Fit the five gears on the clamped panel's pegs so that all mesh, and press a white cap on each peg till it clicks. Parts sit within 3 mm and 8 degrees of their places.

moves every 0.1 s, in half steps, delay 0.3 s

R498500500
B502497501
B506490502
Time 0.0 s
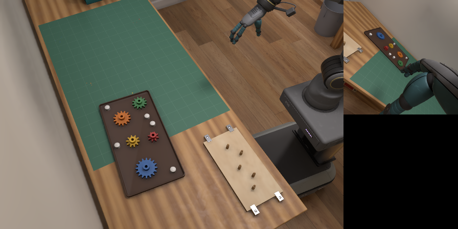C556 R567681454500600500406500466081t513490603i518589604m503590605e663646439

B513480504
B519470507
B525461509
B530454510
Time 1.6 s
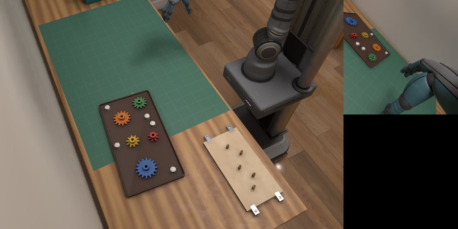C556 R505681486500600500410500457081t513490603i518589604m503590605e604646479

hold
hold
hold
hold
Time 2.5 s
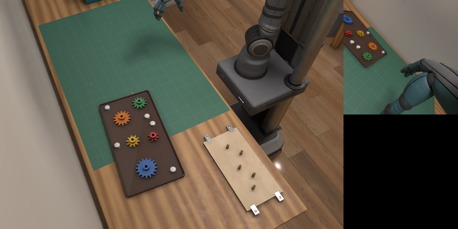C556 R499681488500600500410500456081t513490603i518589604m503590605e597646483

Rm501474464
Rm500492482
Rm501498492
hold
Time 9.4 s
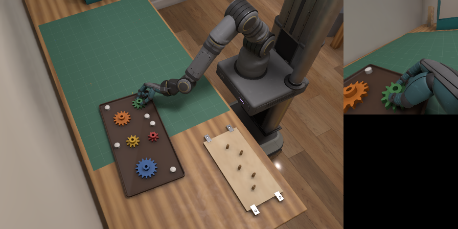C556 R467746434433561456445500584011t512522605i513553605m505537562e559660456

hold
R510480492m500500497
R522458478
R541430461
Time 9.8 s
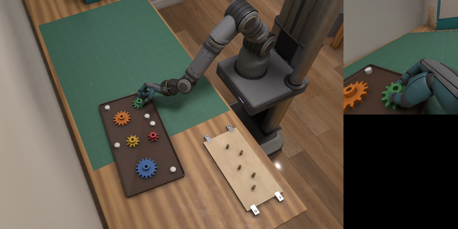C556 R467746434433561456445500584010t513523605i513553606m505537557e559660456

R557414447500498500500m500500498
R571408435500496500500
R581412426500492500500
R588426418500488500500
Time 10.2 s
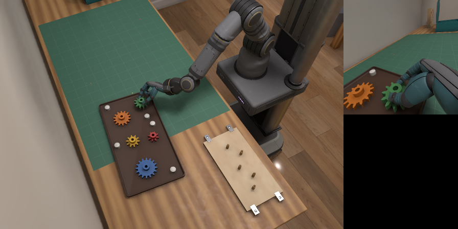C556 R471740431433560456445500584010t513523605i513553606m506537555e562657457

R596440414500484500500
R600460408500480500500
R602474406500476500500
R604488404500474498500
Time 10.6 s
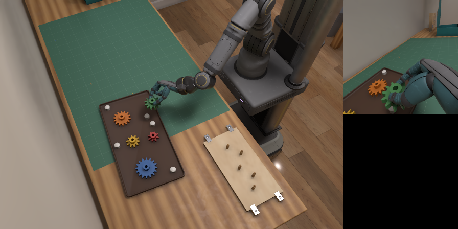C556 R484726419435560453441500581010t513523605i513553606m506537553e573651463

R604494404500474498500
R606498402500472500500
R604498402500472500500
R604500402500472500500
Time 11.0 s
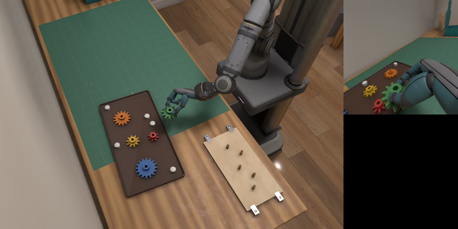C556 R501722404442560446432500573010t513523605i513553606m506537553e579649465

R604500404500472500500
R604500404500472500500
R604500404500472500500
R604498402500472498500
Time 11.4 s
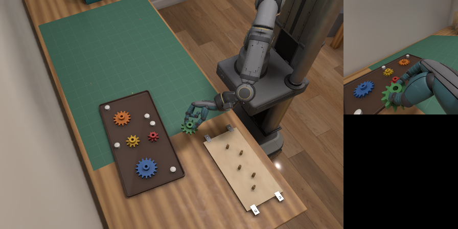C556 R518722388450561438422500562010t513523605i513553606m506537553e581649463

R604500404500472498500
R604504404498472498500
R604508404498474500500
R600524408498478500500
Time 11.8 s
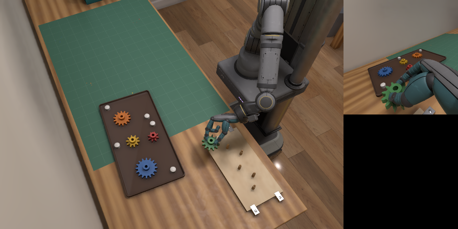C556 R534722374459561432414499551010t513523605i513553606m506537553e583651457

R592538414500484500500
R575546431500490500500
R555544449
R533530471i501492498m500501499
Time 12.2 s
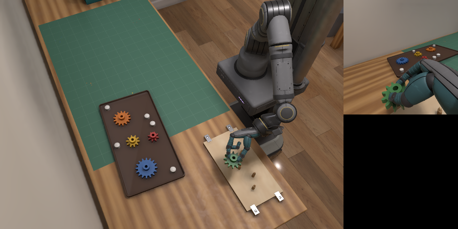C556 R553724356470561426407500537010t513523605i513553606m506537553e584654449

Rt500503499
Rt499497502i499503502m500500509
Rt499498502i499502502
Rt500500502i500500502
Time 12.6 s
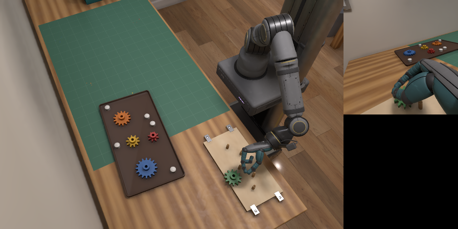C556 R562730348472561426406499535000t513533602i514543603m506537553e585661440

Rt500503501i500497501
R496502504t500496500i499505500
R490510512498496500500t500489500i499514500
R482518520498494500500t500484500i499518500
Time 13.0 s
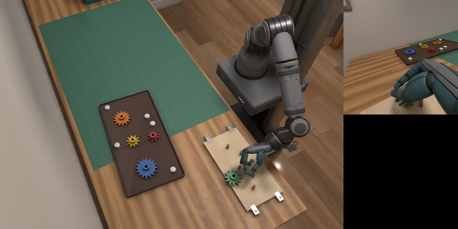C556 R562731348472561425406500534000t513531604i514545606m506537562e585662439

R477524526496490500500t500488500
R473526529496490500500
R473528531496488500500i500503500
R471528531498490500500
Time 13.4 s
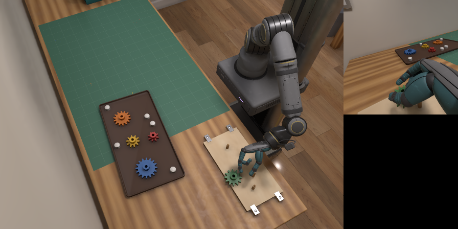C556 R561733350474560424405500532015t513520605i513558606m506537562e585661440

R473528531498490500500
R476522524498492500500
R484516518498494500500
hold
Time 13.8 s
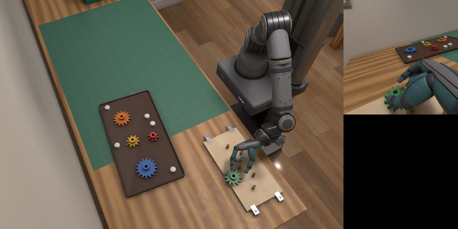C556 R557737353478559422404500527021t513516604i513562606m506537562e584659442

hold
hold
R494506488
R491512474
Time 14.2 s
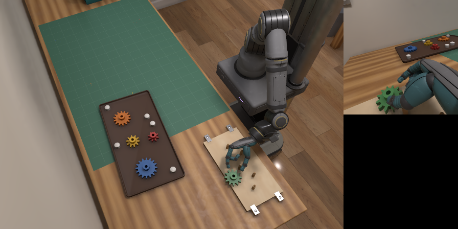C556 R555740356481558421403500524021t513516604i513562606m506537562e583659443

R489522468
R491524472
R494522482
R496516492
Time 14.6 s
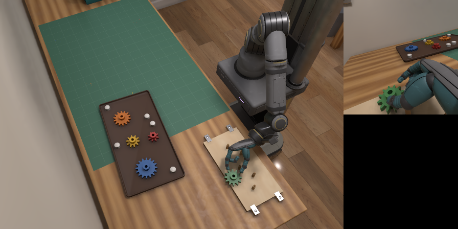C556 R554741354481558421403500523021t513516604i513562606m506537562e582660442

hold
hold
hold
Rt500504500i500497500
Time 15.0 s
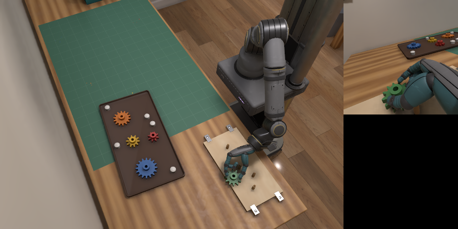C556 R553744351481558421403500523021t513516604i513562606m506537562e581663438

Rt500506500i500494500
hold
Rt500505500i500494500
Rt500504500i500494500
Rt500504500i500494500
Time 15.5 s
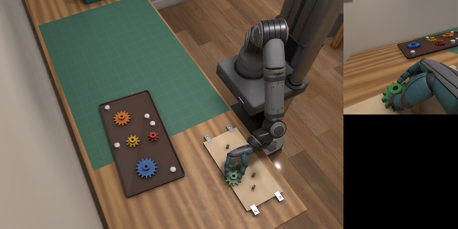C556 R553745351481558421403500523015t513520605i513559606m506537562e581663438

Rt500503499i500496499
Rt501507498i501493497m500500498
Rt501511497i502489496m500500497
Ri502490497
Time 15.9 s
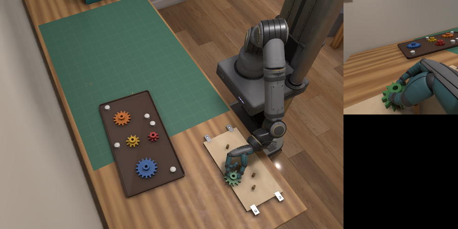C556 R553745351481558421403500523011t513522605i513555606m506537562e581663438

Rt501512497i502489497m500500497
hold
Rm500500497
hold
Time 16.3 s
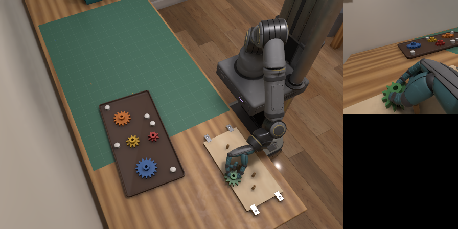C556 R553745351481558421403500523010t513523604i513554605m506537559e581663438

hold
R498478500i501489497m500500498
R502454500
R518430490498494500500
R536420479498488500500m500500498
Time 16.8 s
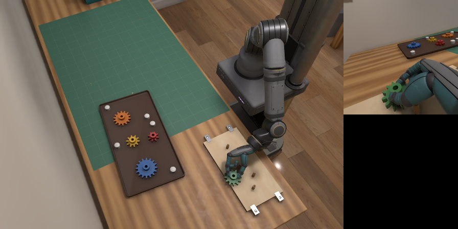C556 R553745351481558421403500523010t513523604i514554605m506537556e581663438

R542434475500476500500
R538456477500466500500
R528478481500458500500
R524492484500454500500
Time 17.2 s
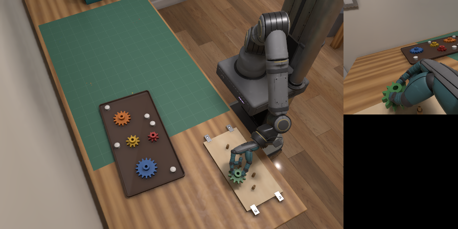C556 R557735349484557420402500520010t513523604i513554605m506537554e582660442

R524504484500454500500
R528514481500456500500
R534522479500468500500
R534528479500478500500
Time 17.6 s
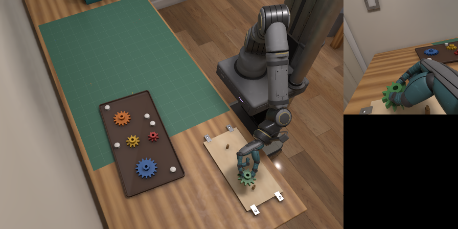C556 R562731346502557418400500498010t513523604i513554605m506537553e582657446

R526522485
hold
hold
hold
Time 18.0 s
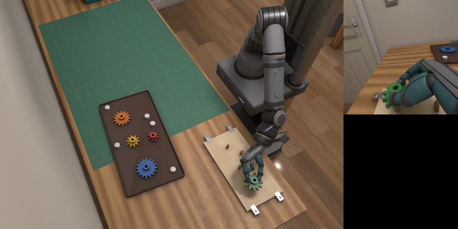C556 R568734342516558420402500480010t513523604i513554605m506537553e581657446

hold
R500500500
R500504500
R500508500
R500512500
R498512502
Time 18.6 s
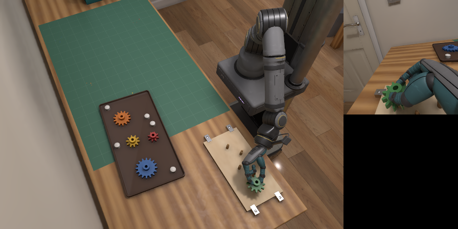C556 R569735342517557420402500479010t513523604i513554605m506537553e581658444

R498514502
R498514502
R498514502
R498514500
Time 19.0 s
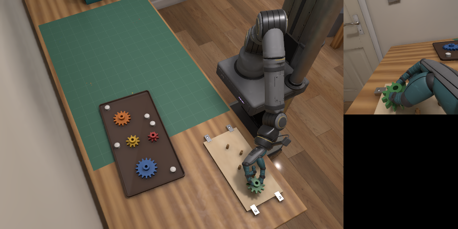C556 R569737341517558420402500479010t513523604i513554605m506537553e581659443

R498514500
R498514502
R498514502
R498514502
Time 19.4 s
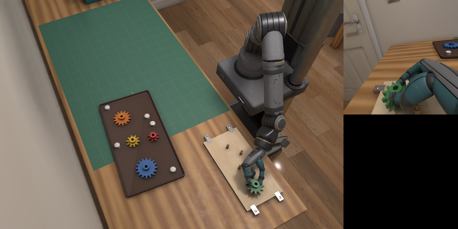C556 R569740342517557420402500479010t513523604i513554605m506537553e580660442

R498514502
R498514500
R500514502
R500512502
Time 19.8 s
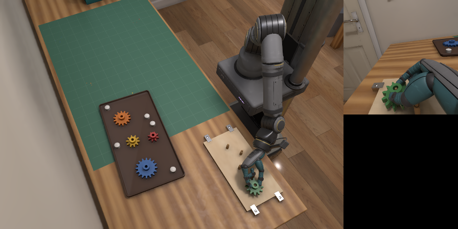C556 R569742342517557420402500479010t513523604i513554605m506537553e580661440

hold
hold
R498500500
hold
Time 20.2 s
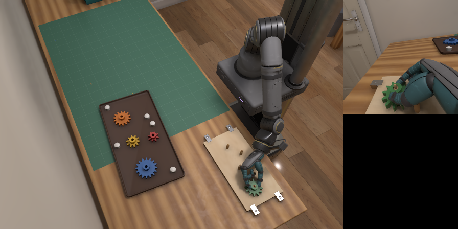C556 R569744342517557420402500479010t513523604i513554605m506537553e579663439

hold
Rt501508498i501492498
Rt500502500i500498500
Rt500499500i500501500
Rt500499500i500501500
Rt500498500i500502500
Rt500498500i500502500
Rt500496500i500504500
Rt500498500m500500502
Rm500500505
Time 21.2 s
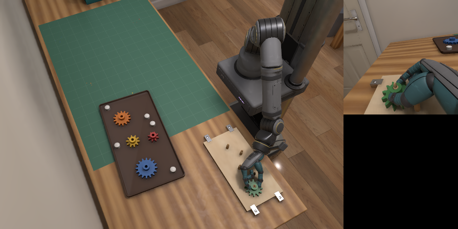C556 R569745341517558420402500479013t513521605i513557606m506537553e579663439

hold
R498494502t500498500i500502500m499500505
R494474504t500497500m499500505
R486452512
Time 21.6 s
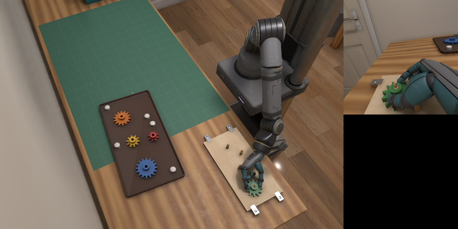C556 R569745341517557420402500479017t513519605i513560606m506537555e579663439

R465430527500504500500m500500502
R439426545500508500500m500500501
R415442564500520500500
R399466576500530500500
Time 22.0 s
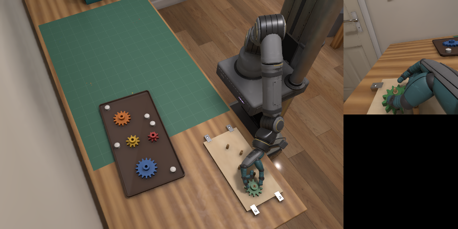C556 R568741342517557420402500479021t513516605i513562606m505537561e579661441

R394486584500538500500
R390496586500540500500
R390498586500542498500
R390500586500542500500
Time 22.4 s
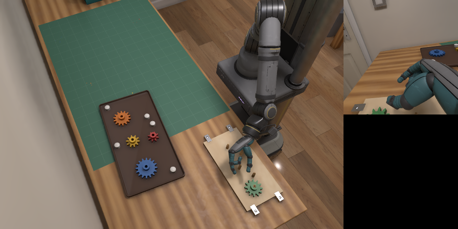C556 R555732352508557419401500490021t513516605i513562606m505537562e580654450

R390500586500542500500
R390500586502542500500
R390500586502542500500
R388500586502542500500
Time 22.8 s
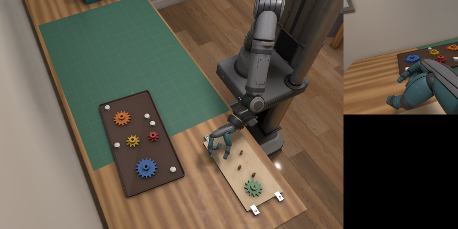C556 R540732363492557418400500510021t513516605i513562606m505537562e579652455

R390500586500542500500
R390502584500542500500
R388506582500540500500
R387514576500536500500
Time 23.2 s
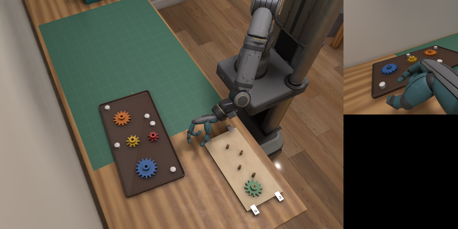C556 R519732379472558424406500535021t513516605i513562606m505537562e577651458

R387530568500528500500
R393542556500520500500
R413548542500512500500
R435542527
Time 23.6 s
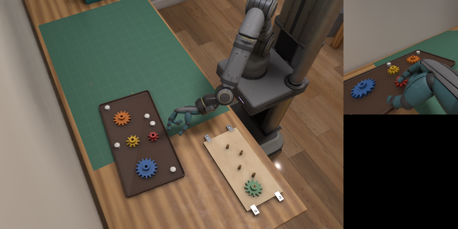C556 R501733392456558431416500554021t513516605i513562606m505537562e574652458

R462526515
R480514508
hold
hold
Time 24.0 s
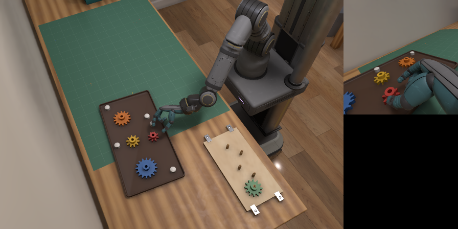C556 R487740398452558434420500559021t513516605i513562606m505537562e566656454

hold
R498500498
R492506488
R486514478
R483522474
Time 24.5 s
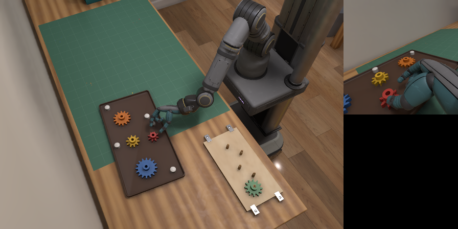C556 R485741399451558434420500560021t513516605i513562606m505537562e565658453

R484524476
R490520484
R494516492
hold
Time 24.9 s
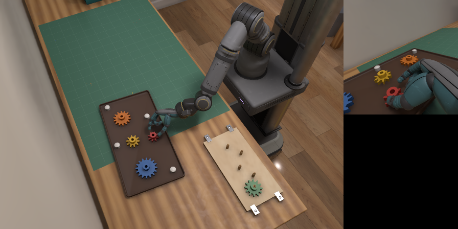C556 R483744396451558435420500560021t513516605i513562606m505537562e563660451

hold
hold
Rt500503500i500495500
Rt500506500i500493500
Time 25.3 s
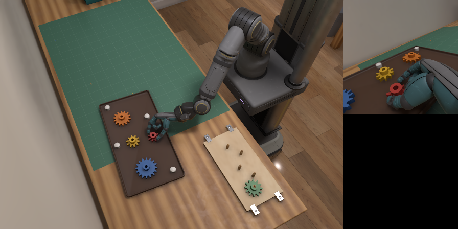C556 R483746394451558435420500560021t513516605i513562606m505537562e561662449

Ri500493500
Rt500505500i500493500
Rt500505500i500493500
Rt500501500i500496499
Rt500506498i501493497m500500499
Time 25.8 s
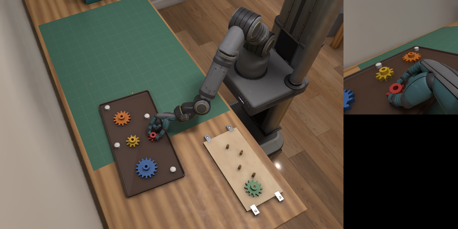C556 R483746394451558434420500560013t513521605i513556606m505537562e561662449

Rt501510497i502490496m500500497
Rt501513497i502490497
Rm500500497
Rt501512497i501490497m500500497
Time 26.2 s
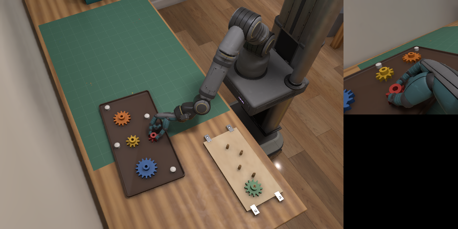C556 R483746394451558434420500560011t513521605i513553605m505537562e561662449

Ri501489497
hold
Rm500500498
hold
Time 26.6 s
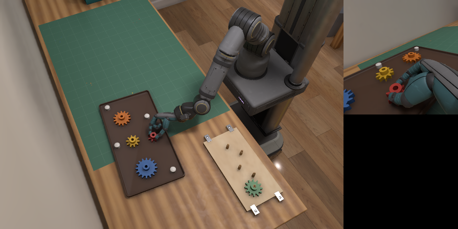C556 R483746394451558434420500560010t513522604i513553605m505537558e561662449

R506490498
R518474492m500500498
R536452483
R557434473500498500500
R575424465500496500500m500501498
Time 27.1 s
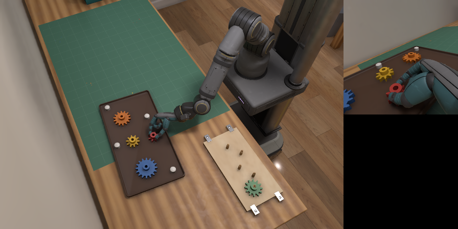C556 R483746394451558434420500560010t513523604i513554606m505537556e561662449

R593424456500494500500
R603434454500492500500
R609446450500490500500
R613460448500486500500
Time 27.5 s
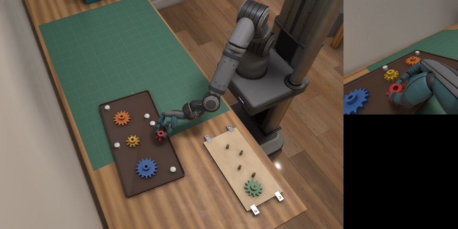C556 R492736389452558434419500559010t513523604i513554606m505538553e567657452

R617474446500484498500
R621486444500482498500
R621494444500482500500
R621498444500482500500
